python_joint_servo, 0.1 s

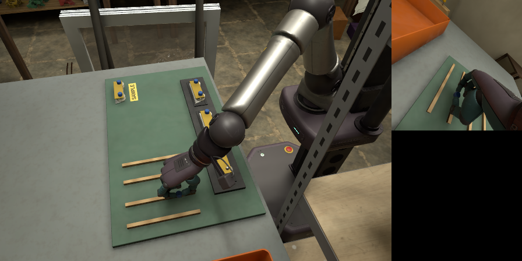R joints -24 34 13 80 -43 40 60, 609 294 64, 1 0 -100, 100 0 1, 4, tips 18 33 106, 18 60 108, 6 44 66, -10 42 59, -22 41 53. Torso joints 507. Base. Camera 655 669 737, -15 -65 -75, -97 23 1
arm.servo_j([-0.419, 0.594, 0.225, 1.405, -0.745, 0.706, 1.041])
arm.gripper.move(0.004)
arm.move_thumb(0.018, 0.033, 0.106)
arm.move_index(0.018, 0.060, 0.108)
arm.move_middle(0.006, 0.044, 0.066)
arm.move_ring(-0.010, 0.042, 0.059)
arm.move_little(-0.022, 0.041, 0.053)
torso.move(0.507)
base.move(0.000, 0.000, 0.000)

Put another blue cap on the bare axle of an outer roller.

arm.servo_j([-0.434, 0.404, 0.200, 1.692, -0.770, 0.630, 1.134])
arm.gripper.move(0.000)
arm.move_thumb(0.018, 0.035, 0.105)
arm.move_index(0.019, 0.057, 0.107)
arm.move_middle(0.007, 0.044, 0.066)
arm.move_little(-0.021, 0.040, 0.054)
